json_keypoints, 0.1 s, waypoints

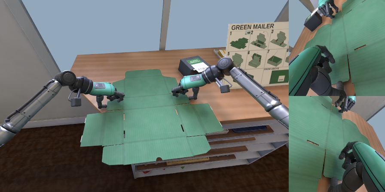R 548 -182 6, 3 12 -99, 14 98 12, 31, tips 15 14 108, 16 77 107, 6 43 74, -10 40 66, -21 39 60. L 508 142 6, 5 -13 -99, -36 92 -14, 31, tips 16 -14 108, 16 -77 107, 6 -43 74, -10 -40 66, -21 -39 60. Base. Head 0 42. Camera 118 0 475, 69 0 -73, 0 -100 0
{"right": {"points": [544.6, -196.3, 124.9, 544.1, -206.6, 2.7, 551.4, -156.8, 9.0], "thumb": [15.0, 14.5, 107.9], "index": [16.0, 77.1, 107.5], "middle": [6.5, 43.2, 74.2], "ring": [-9.9, 40.4, 66.0], "little": [-21.3, 39.3, 59.6]}, "left": {"points": [501.1, 157.0, 125.3, 498.5, 165.1, 3.0, 516.8, 118.2, 10.0], "thumb": [15.7, -14.2, 107.7], "index": [16.2, -77.0, 107.3], "middle": [6.3, -43.2, 74.4], "ring": [-9.7, -40.2, 66.3], "little": [-21.2, -39.2, 59.9]}, "base": [0.0, 0.0, 0.000], "head": [-0.001, 0.733]}

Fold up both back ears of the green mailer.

{"right": {"points": [543.7, -187.2, 152.6, 543.6, -195.1, 30.6, 550.3, -148.9, 36.7], "thumb": [16.9, 18.1, 106.0], "index": [15.9, 77.2, 107.5], "middle": [5.7, 43.1, 74.2], "ring": [-9.7, 40.0, 65.9], "little": [-21.4, 39.3, 59.6]}, "left": {"points": [502.4, 148.3, 153.7, 500.0, 154.7, 31.6, 517.0, 111.1, 38.1], "thumb": [15.6, -18.0, 105.9], "index": [16.0, -76.9, 107.6], "middle": [5.6, -43.3, 74.0], "ring": [-9.8, -39.9, 65.9], "little": [-21.4, -38.9, 59.7]}, "head": [-0.008, 0.715]}
